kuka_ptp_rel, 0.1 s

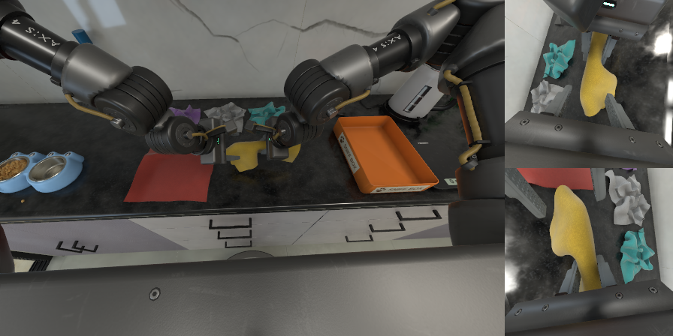R joints 111 16 -110 131 -63 -27 108, 485 -63 101, 49 25 -84, 86 0 50, 29. L joints 122 17 -128 137 -28 -36 94, 463 31 133, 49 -51 -71, -82 0 -57, 62. Torso joints 684. Base. Head -3 56. Camera 121 -4 518, 56 -3 -83, -5 -100 0

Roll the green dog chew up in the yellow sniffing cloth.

R: GRIP(25.2)
L: PTP_REL {A1 -0.69, A2 -0.95, A3 -0.25, A4 0.65, A5 -0.51, A6 -3.42, A7 -0.02}
L: GRIP(65.0)
